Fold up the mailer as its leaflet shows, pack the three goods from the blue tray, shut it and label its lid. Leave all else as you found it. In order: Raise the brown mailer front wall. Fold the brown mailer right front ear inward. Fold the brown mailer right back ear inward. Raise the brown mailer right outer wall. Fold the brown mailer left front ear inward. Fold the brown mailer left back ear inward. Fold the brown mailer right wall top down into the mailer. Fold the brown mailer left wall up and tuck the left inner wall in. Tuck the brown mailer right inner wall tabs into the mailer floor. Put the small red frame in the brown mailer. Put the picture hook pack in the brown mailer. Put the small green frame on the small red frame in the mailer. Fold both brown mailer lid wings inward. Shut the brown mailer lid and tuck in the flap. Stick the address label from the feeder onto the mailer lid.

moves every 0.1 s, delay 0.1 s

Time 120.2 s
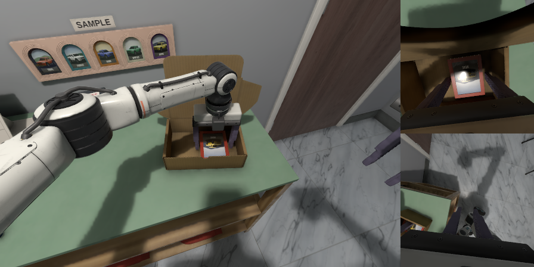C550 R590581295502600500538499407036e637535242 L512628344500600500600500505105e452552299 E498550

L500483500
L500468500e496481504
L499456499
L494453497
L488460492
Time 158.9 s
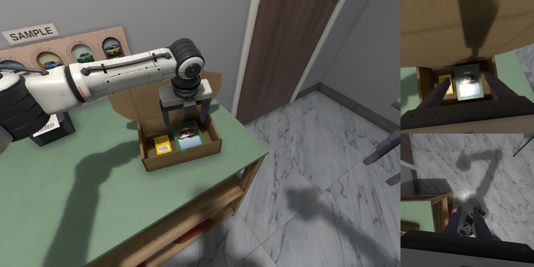C550 R590581295502600500538499407036e637534242 L487609356492597525596500529105e428544301 E498550

L482478478497513501500
L478486473496516501500
L477489471495517501500
L477489470495517502500
L477489469495517502500
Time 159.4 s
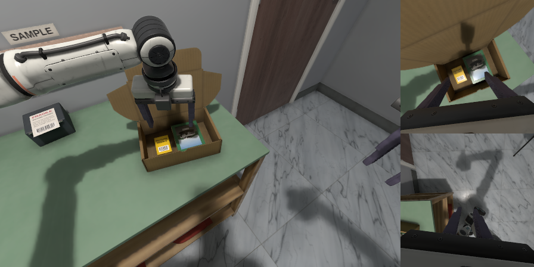C550 R590581295502600500538499407036e637534241 L477599342497598521600502503105e413539297 E498550

L477489469495518501500
L476489470495518501500
L476490470495517502500
L476489470495517502500e476493484
L476489469495518502500e476493483
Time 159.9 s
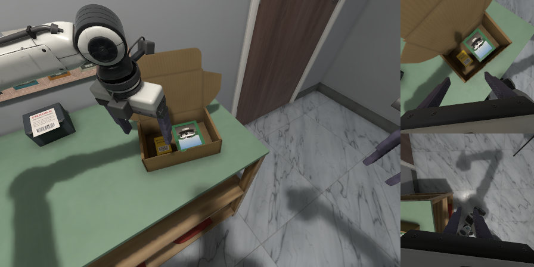C550 R590581295502600500538499407036e637534241 L464592326500599514595504470105e397537289 E498550

L476489469495518501500e477494480
L476489470494517501500
L476489470494517501500
L477489470495517502500
L476488470496517502500
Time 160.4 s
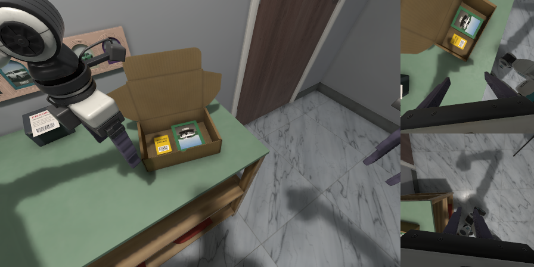C550 R590581295502600500538499407036e637534241 L451586309501600505580502440105e384533278 E498550

L477489472496516501500
L486494482497510501500
L495498494498504501500
hold
hold
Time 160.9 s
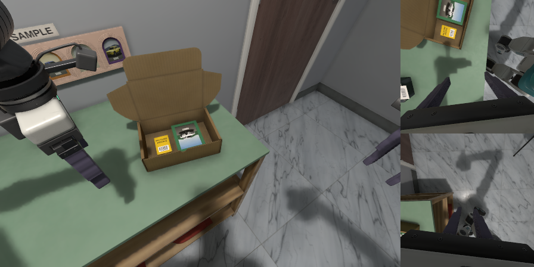C550 R590581295502600500538499407036e637534241 L444582300500600500567500426105e377532269 E498550

hold
hold
B496500496
B488500484
B475501468
R501499498 L502499499 B464502453
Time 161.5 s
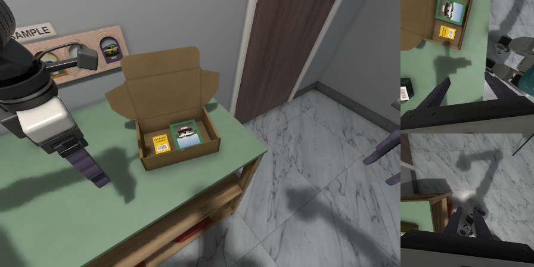C550 R590581295502600500538499407036e638534239 L444582300500600500567500426105e378532270 E498550

R501499497 B455502441
B450503434
B448503432
B450503435
R500500500 B456502443
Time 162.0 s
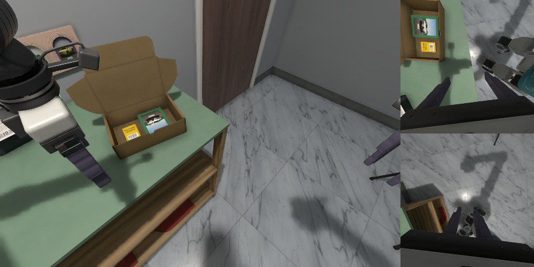C550 R590581295502600500538499407036e637534241 L444582300500600500567500426105e377532270 E498550

B465502454
B477501469
R499500502 L499501501 B490500486
R498501503 L499501501 B505500497
R499501503 B520500499
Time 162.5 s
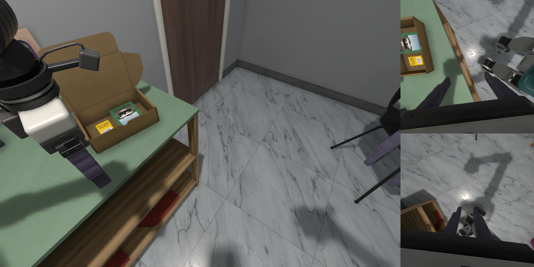C550 R590581295502600501538500407036e637534241 L444582300500600500567500426105e377532271 E498550

B534500497
B545500496
L500501501 B554500495
B558500494
B558499494
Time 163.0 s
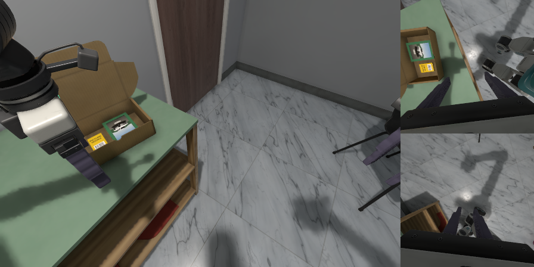C550 R590581295502600500538500407036e637534242 L444582300500600500567500426105e377532270 E498550

B554499495
B546500496
B534500497
B519500498
B506500501
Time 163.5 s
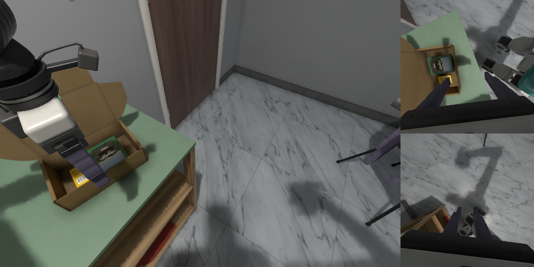C550 R590581295502600500538499407036e637534241 L444583300500600500567500426105e377532269 E498550

B500500509
B499500522
B501500535
R499500501 L499500500 B503500546
B504500556
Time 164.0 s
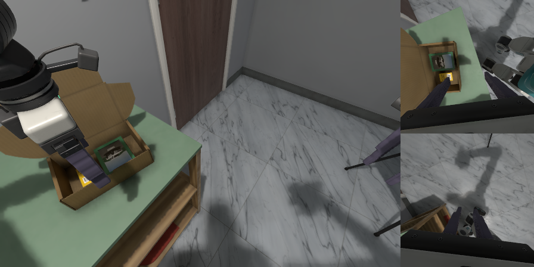C550 R590581295502600500538499407036e637534244 L444582300500600500567500426105e376532268 E498550

B504500564
L499500500500499500500 B504500570
R499500500 B504501574
B504501576
B504500575
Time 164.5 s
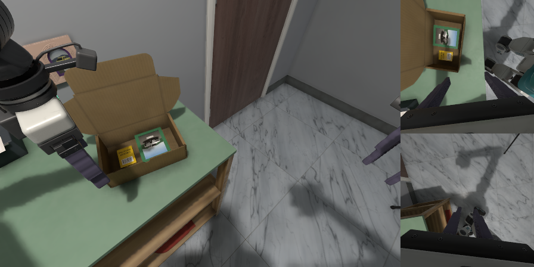C550 R590581295502600500538499407036e637535242 L443582300500600500568500426105e377532269 E498550

B503500572
R501500500 B503500566
B503500558
B503500549
L501500500 B502500538
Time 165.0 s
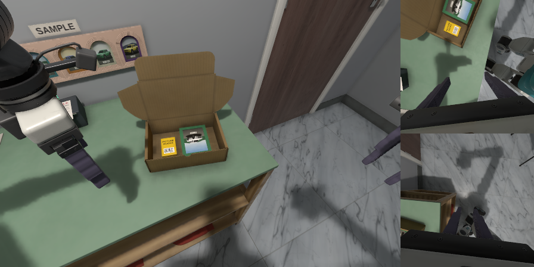C550 R590581295502600500538499407036e637535242 L443582300500600500568500426105e377532269 E498550

B501500526
R501500499 L501500500 B501500513
L501500501500501500500
R501500499 L501500501
hold
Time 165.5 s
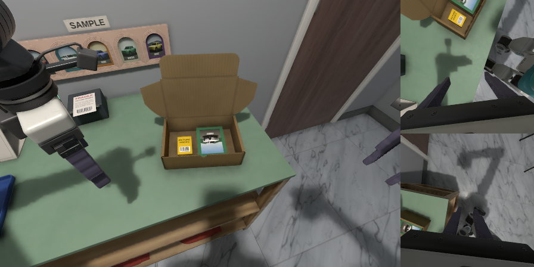C550 R590581295502600500538499407036e637534242 L444582300500600500567500426105e377532270 E498550

hold
hold
R485499517500501500500 L500500500500500500495
R471497534500502500500
R464497542500503500500
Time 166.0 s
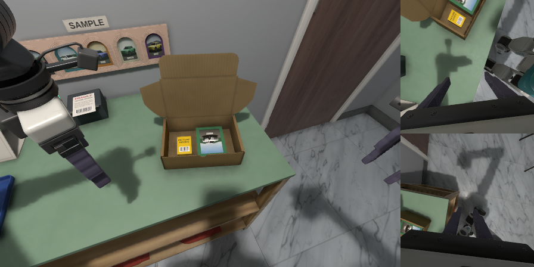C550 R588581298502600500537499407036e636536246 L444582300500600500567500426105e377532270 E498550

R464497541500503501500e476503555 L501500504500501500495
R464496540501503501500e476489546 L507497520500507500500
R465496540501503500500e475482541 L513494539500513500495
R465497541501503501500 L516493548500515500500
R466497541501503501500e470476533 L517494548500516500495e528489526
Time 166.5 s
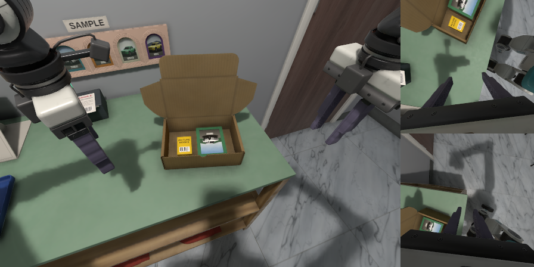C550 R568579319501600499532499405036e623536276 L447581308500600500559500419090e382532276 E498550

R466496541501503501500e468476531 L517494548500516500500e528486524
R466495541502504501500e465487530 L516492549501516500495
R466496542502504500500e460493530 L516492549501516501500
R469495542501504498500 L515492548501515503495
R473493542502506495500e452484524 L513491547500514506500
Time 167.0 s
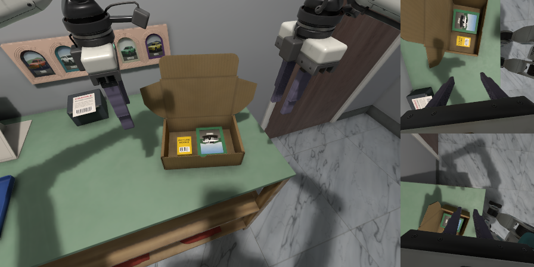C550 R549577341501600499526499403036e604527294 L456577334499600499533499406080e399527290 E498550

R477491542503508492500e447478520 L511490546499513509495e553480518
R483490542504509490500e441481517 L509490543499512511500e558478514
R488492539504510489500 L506492538500510511495
R494504528503507492500 L501505526501506508500
R501517516502504495500 L497518513501503504495
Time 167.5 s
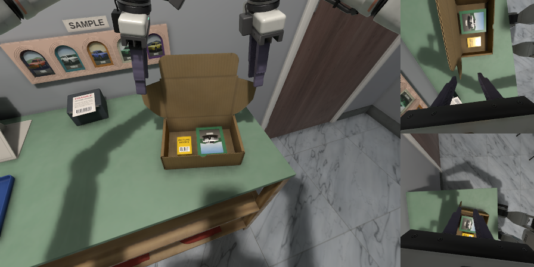C550 R538573363516599500511498401036e572519304 L461573358483599497511499401065e429519300 E498550

R506527507 L494527505501502502500
R506529503 L494528502501501501495
R505519501 L496518500
L498506500500500500495
L500500500
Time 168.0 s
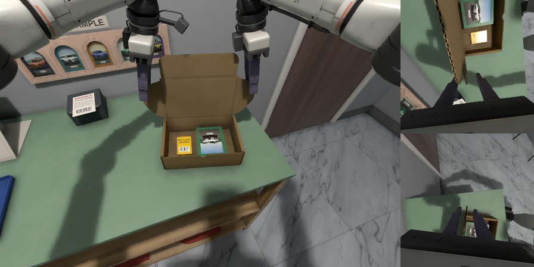C550 R539584367521598501508499400036e569524306 L459584361479598498508500400055e430524301 E498550

L501500500500500500495
hold
L500500500500500500495
hold
hold
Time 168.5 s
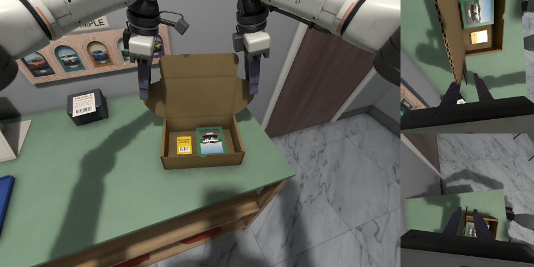C550 R539584367521598501508500400036e570524306 L459584361479598498507500400040e430524301 E498550

hold
R500500500500500500464 L500500500500500500460
hold
hold
hold
hold
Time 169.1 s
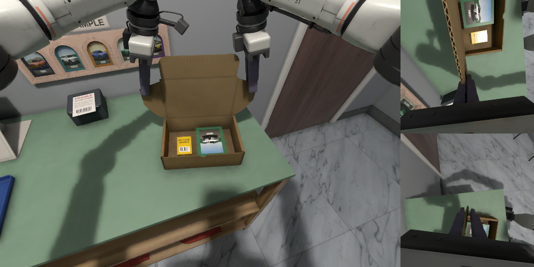C550 R539584367521598501508500400008e570524306 L459584361479598498507500400002e430524301 E498550

hold
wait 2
R500500497500507500500 L501500496500492500500
R500500493501515500500 L501500493501485500500
R499500491501518500500 L502500491501482500500
R499500491501518500500 L502500491501482500500
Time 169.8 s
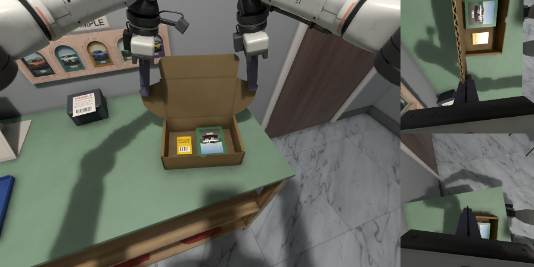C550 R539584366521598500497501400002e570524306 L459584359479598497518501402002e429525301 E498550

R498500491501519500500 L503500491501482500500e497498499
R498500490501519501500 L504500491501482499500e496497499
R497500490501518501500 L504501491501481499500
R497500491502518501500 L504501491502481499500
R496501491502518501500 L505501492502482499500
